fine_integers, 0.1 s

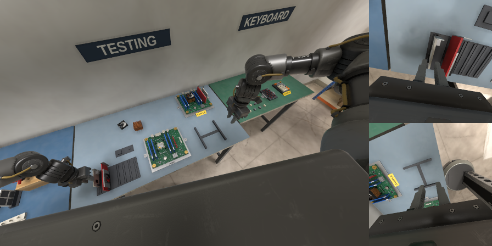R 442 -339 268, 0 0 -100, -99 -13 0, 28. L 325 464 97, -1 0 -100, 20 -98 0, 20. Base. Camera 119 -14 813, 53 -11 -84, -20 -98 0
44162,-33862,26815,-23597,20734,56,2834,32459,46421,9731,-31223,-3152,86,1962,0,0,0

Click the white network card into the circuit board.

44177,-33862,26809,-23596,20734,56,2834,32464,46380,9315,-31219,-3159,85,1962,10,1,-1
